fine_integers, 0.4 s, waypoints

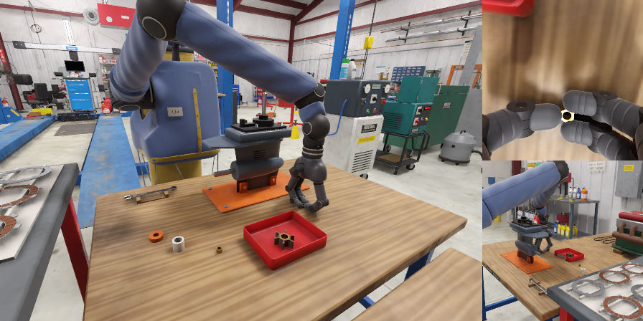R 772 190 2, -1 -1 -100, -100 -4 1, 0, tips 0 -12 158, 15 9 160, -15 9 160. Camera 1212 -310 384, -81 48 -33, 50 87 2
77198,18956,190,22546,-21745,-4,0,0,-1249,15816,1517,930,15985,-1517,927,15969

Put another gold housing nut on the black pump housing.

77189,19014,1815,22543,-21741,-10,0,0,-1083,15791,1517,775,15948,-1517,765,15933
